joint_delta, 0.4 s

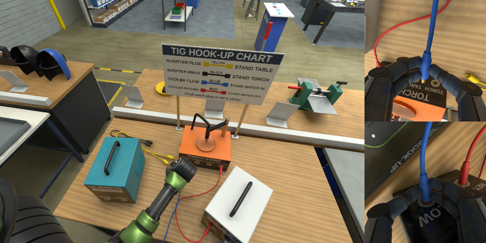R joints -24 -43 118 -11 -80 -29, 220 -154 68, 37 36 -86, 43 75 50, 8, tips 0 -13 144, 12 13 146, -12 12 146. L joints -27 -3 105 -31 -99 -68, 465 71 154, 25 -25 -94, 10 97 -23, 7, tips 0 13 145, 12 -12 146, -12 -12 145. Torso joints 834. Base. Camera 106 16 979, 67 11 -74, 17 -99 0

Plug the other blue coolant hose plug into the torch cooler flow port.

R564515496494504441492t500531480i500473486m500475487 L500502497500499500493t500469482i500527485m500524487 B500500500
